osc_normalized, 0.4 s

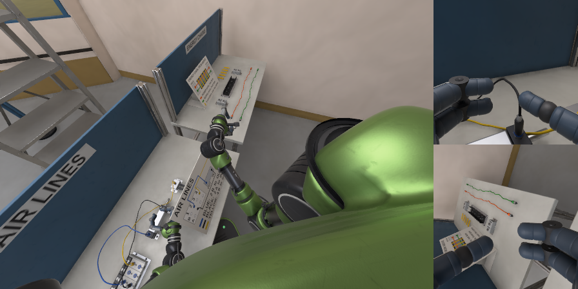R 518 -307 400, 45 -68 -57, -69 14 -71, 24, tips 0 -21 129, 12 20 130, -12 20 131. L 336 193 140, 92 38 -2, 38 -92 -9, 24, tips 0 21 130, 12 -20 130, -12 -20 131. Base. Camera 95 -30 949, 49 -24 -84, -44 -90 0

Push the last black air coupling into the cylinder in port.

[-0.002, 0.001, 0.001, 0.000, 0.000, 0.000, 0.62, 0.000, 0.000, 0.000, 0.000, 0.000, 0.000, 0.000, 0.000, 0.000, -0.080, 0.393, 0.406, 0.084, -0.079, 0.334, 0.61, 0.000, 0.000, 0.000, 0.000, 0.000, 0.000, 0.000, 0.000, 0.000, 0.000, 0.000, 0.000]
